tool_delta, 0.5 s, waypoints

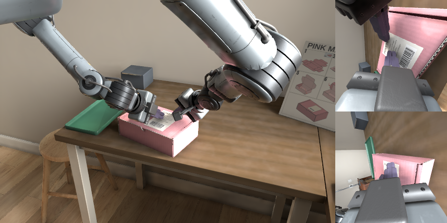R 29 482 881, -45 61 65, 64 73 -24, 0. L -34 483 865, 50 63 59, -30 77 -56, 0. Base. Camera 1289, 0 48 88, 100 1 0

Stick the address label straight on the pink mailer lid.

R498503502499500500500 L503532468499500500505 B500500500
